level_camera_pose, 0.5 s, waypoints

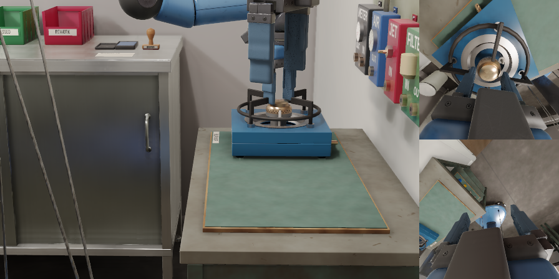R 88 154 875, 0 100 0, -49 0 -87, 94. L 160 346 1570, 0 100 0, -72 0 -70, 58. Base. Camera 475, 0 28 96, 100 0 0
R522538469500600500451500413094 L540586642500600500428500430058 B500500500

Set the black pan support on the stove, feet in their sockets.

L540585642500600500428500430051
